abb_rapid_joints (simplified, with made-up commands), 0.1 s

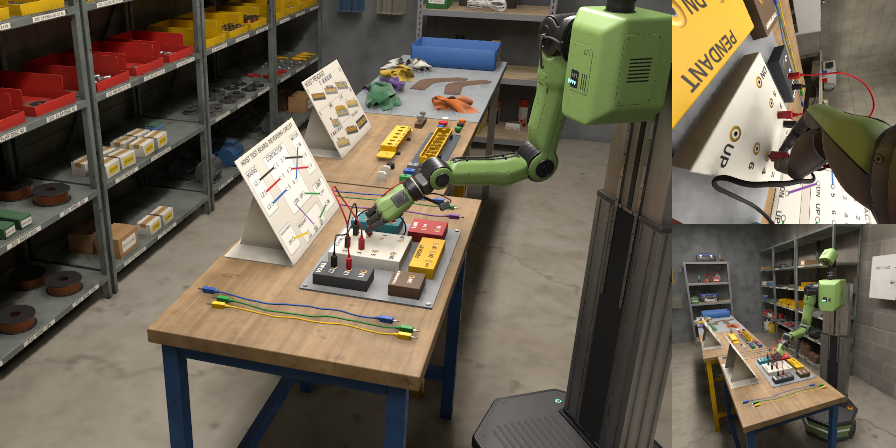R joints -4 8 98 -39 -49, 523 -254 864, 43 -56 -71, 79 61 0, 0, tips 15 37 124, 16 58 125, 6 45 63, -10 42 56. Torso joints 818. Base. Camera 1140 1506 1676, -26 -88 -40, -96 28 1
MoveAbsJ [-3.6,8.3,97.7,-39.1,-48.6], v10, fine, tool0;
g_MoveTo 0.2;
Set_thumb [15.1,36.7,123.9];
Set_index [16.1,58.5,124.9];
Set_middle [6.4,45.3,62.8];
Set_ring [-10.2,42.4,56.5];
Set_torso [817.7];
Set_base [0.0,0.0,0.0];

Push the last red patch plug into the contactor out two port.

MoveAbsJ [-4.1,8.6,97.0,-37.7,-47.0], v60, fine, tool0;
g_MoveTo 0.0;
Set_thumb [19.2,66.5,109.9];
Set_index [22.1,28.5,109.9];
Set_middle [6.4,45.4,62.3];
Set_ring [-10.1,42.6,56.3];
Set_base [-0.1,0.0,0.0];
